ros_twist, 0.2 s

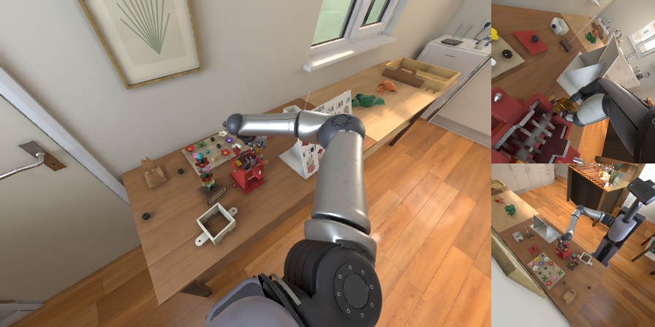R 502 -374 176, 0 0 -100, -2 -100 0, 7, tips 13 25 104, 13 51 105, 6 38 53, -9 36 46. Base. Head -35 50. Camera 115 -47 685, 53 -37 -77, -57 -82 0

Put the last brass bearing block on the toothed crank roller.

twist: {linear: {x: -0.001, y: 0.005, z: -0.002}, angular: {x: 0.00, y: 0.00, z: 0.00}}
gripper: {position: 0.000}
thumb: {thumb_x: 0.000, thumb_y: 0.000, thumb_z: 0.000}
index: {index_x: 0.000, index_y: 0.000, index_z: 0.000}
middle: {middle_x: 0.000, middle_y: 0.000, middle_z: 0.000}
ring: {ring_x: 0.000, ring_y: 0.000, ring_z: 0.000}
cmd_vel: {linear: {x: 0.000, y: 0.000}, angular: {z: 0.00}}
head: {pan: 0.00, tilt: 0.00}
